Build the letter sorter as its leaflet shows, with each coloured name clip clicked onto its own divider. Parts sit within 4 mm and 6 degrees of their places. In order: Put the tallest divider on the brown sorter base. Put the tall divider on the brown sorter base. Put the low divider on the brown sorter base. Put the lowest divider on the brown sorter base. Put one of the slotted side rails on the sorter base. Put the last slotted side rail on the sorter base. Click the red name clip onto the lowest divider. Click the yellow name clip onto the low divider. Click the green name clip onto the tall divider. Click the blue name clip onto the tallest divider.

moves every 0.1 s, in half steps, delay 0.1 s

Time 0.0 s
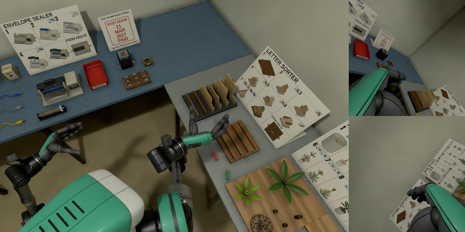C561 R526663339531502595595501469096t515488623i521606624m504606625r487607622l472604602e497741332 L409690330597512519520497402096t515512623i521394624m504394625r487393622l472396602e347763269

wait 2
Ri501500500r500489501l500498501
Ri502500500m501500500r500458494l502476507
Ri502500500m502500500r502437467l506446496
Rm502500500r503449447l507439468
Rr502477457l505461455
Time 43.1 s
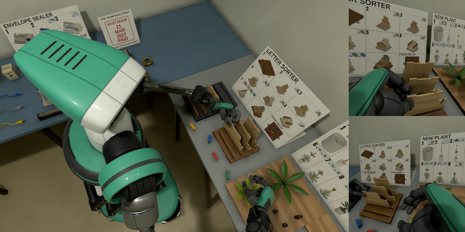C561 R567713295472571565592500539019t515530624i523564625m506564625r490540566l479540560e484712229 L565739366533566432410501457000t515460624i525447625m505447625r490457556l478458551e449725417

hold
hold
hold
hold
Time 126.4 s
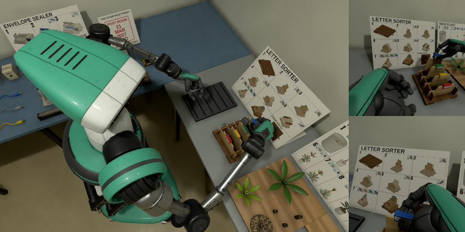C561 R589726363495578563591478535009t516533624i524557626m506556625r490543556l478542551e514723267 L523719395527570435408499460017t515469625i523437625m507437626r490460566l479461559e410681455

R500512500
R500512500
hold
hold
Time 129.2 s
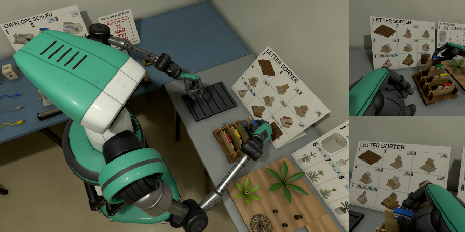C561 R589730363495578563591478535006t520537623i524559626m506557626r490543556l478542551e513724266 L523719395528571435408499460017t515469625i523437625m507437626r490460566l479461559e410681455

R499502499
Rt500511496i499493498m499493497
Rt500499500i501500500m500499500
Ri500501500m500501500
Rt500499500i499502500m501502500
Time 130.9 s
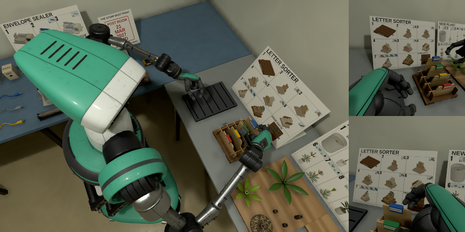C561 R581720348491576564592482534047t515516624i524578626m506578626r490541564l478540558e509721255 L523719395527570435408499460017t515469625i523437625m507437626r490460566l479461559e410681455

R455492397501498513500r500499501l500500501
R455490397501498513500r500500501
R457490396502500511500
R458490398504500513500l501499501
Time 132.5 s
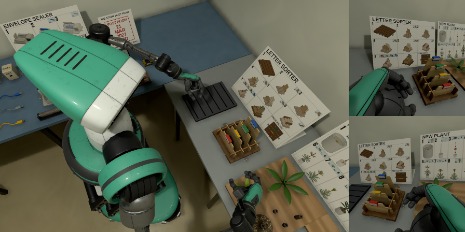C561 R559715299476571567594499534050t515515624i524579626m506579626r490540566l479539560e476718232 L523719395527570435408499460017t515469625i523437625m507437626r490460566l479461559e410681455

hold
hold
hold
hold
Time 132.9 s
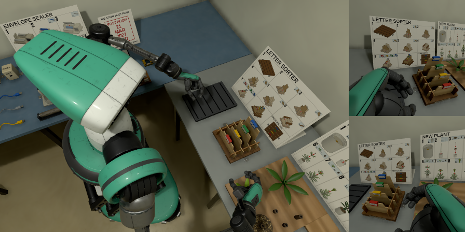C561 R559715299476571567594499534050t515515624i524579626m506579626r490540566l479539560e476718232 L523719395527570435408499460017t515469625i523437625m507437626r490460566l479461559e410681455

done
